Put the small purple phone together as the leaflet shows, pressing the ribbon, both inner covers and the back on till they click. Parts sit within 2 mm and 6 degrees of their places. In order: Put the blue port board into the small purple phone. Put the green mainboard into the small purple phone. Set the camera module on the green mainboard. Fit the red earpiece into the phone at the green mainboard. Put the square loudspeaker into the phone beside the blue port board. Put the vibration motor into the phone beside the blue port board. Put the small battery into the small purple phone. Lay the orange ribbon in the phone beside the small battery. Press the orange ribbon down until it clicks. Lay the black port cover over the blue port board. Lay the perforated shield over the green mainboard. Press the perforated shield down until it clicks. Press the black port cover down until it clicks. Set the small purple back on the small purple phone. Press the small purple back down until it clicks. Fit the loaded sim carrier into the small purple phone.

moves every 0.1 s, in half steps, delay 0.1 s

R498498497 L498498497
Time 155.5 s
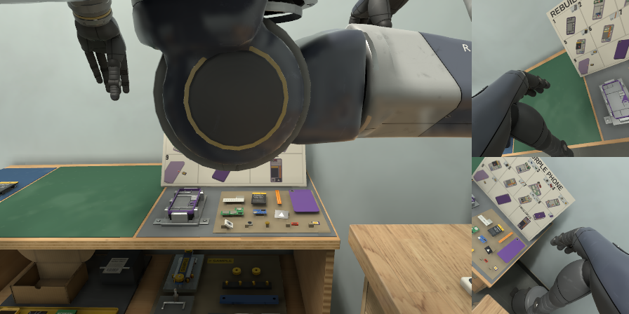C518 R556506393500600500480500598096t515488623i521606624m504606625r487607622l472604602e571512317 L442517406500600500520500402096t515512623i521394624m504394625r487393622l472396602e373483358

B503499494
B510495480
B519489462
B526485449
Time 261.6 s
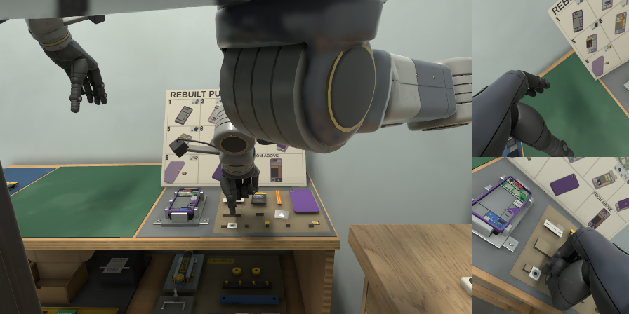C518 R495582404500600500505500600000t521544581i517548625m507544575r490540566l478538560e571519363 L417525426500600500494500400096t515512623i521394624m504394625r487393622l472396602e347500370

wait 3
Rt500500502i499503501
Rt499498518i498517504
Rt497481538i497537504
Rt496458540i499548499l501500499
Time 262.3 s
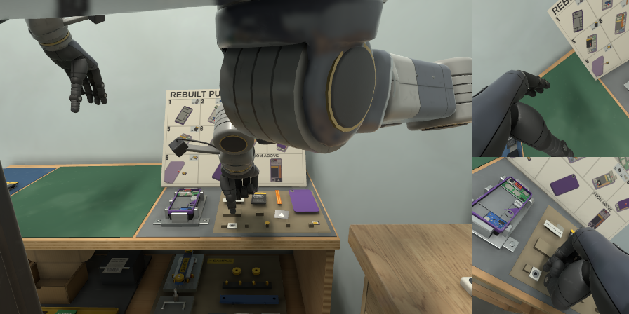C518 R495582404500600500505500600000t520544592i516558627m507544575r490540566l478538560e571519363 L417525426500600500494500400096t515512623i521394624m504394625r487393622l472396602e347500370

Rt496448523i500540495
Rt498463506l501501500
Rt499481498
hold
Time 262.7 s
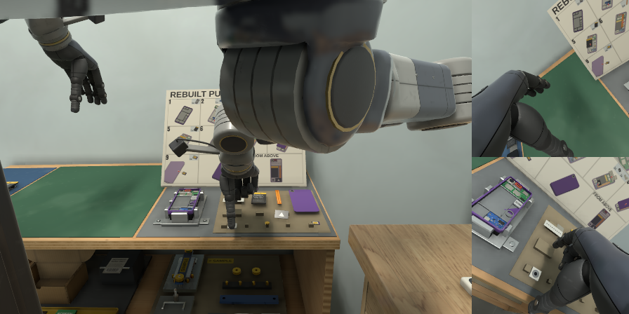C518 R495582404500600500505500600067t516492624i515604624m507544575r490540566l478539560e571519363 L417525426500600500494500400096t515512623i521394624m504394625r487393622l472396602e347500370

hold
hold
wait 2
R501500497500502500500t500512501i500485502
R501502497t500516501i500481497
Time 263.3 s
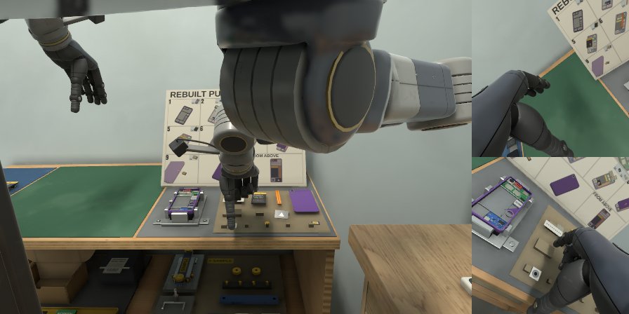C518 R495582404500600500505500600071t515488623i515605624m507544575r490540566l478539560e571519363 L417525426500600500494500400096t515512623i521394624m504394625r487393622l472396602e347500370

R499504498500504500500t500514498i500484494
R499504498t500510493i501487483
R502504499498504501500t500511486i501489487
R502506499498504501500t500510485i501490491
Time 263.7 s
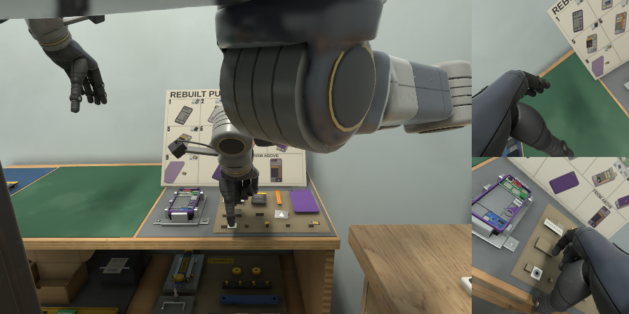C518 R495583404500600500508500600039t516508620i516580613m507544575r490540566l478539560e570520364 L417525426500600500494500400096t515512623i521394624m504394625r487393622l472396602e347500370

R500506500500504500500t501511489i501490498
R499506498t501511495i501494500
R501506497500504500500t501510498i501495500
R501506497t500504499i500497499m500500499
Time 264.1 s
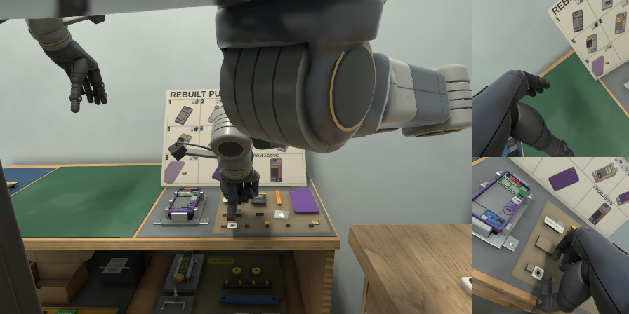C518 R495585404500600499510501599020t517522607i517569608m507544575r490540566l478539560e569521364 L417525426500600500494500400096t515512623i521394624m504394625r487393622l472396602e347500370

R501506497500504500500t500509496i502487494m500500497r500500498l500500498
R502506499500504500500t500499500i500498500m499500500r500501500l501500500
R500504500500504500500t501501501m500500501r500500501
R499502498t501503500i500498500m500500501r500501500l501500500
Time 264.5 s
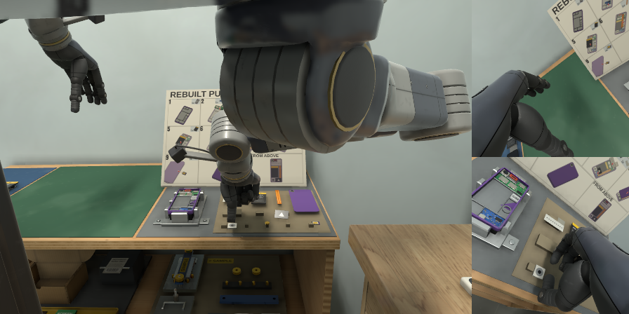C518 R495586404500600499514501599011t517527605i518563606m506544573r490541565l479539559e569523364 L417525426500600500494500400096t515512623i521394624m504394625r487393622l472396602e347500370

R499502498500502500500t502515495i503486493m500500497r500500497l500500497
Rt500500501i500502501m500499500r500499500l500499500
Rm500500501r500499501l500500501
Rt499492503r500500502
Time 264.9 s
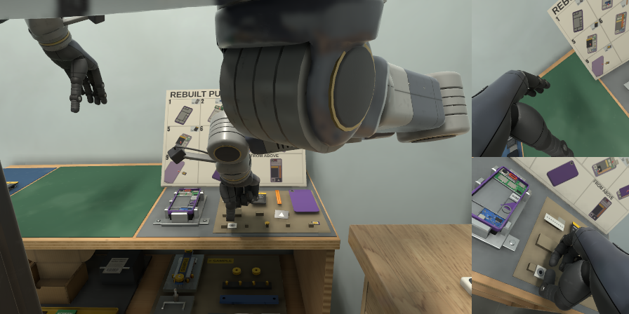C518 R495587404500600499515501599003t518533605i519559606m506543573r490540565l479539559e568524365 L417525426500600500494500400096t515512623i521394624m504394625r487393622l472396602e347500370

hold
hold
R501508497
R501518497
